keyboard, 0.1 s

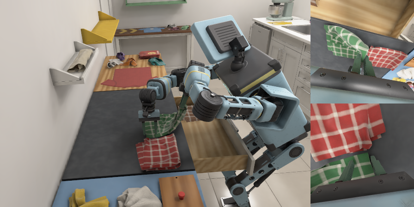R -60 774 1143, 1 98 -18, -100 0 -7, 50. L 116 628 1171, -31 95 -2, 7 1 -100, 10. Base. Camera 1600, -2 46 89, 100 4 0

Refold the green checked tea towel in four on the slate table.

R> s1 L> x5
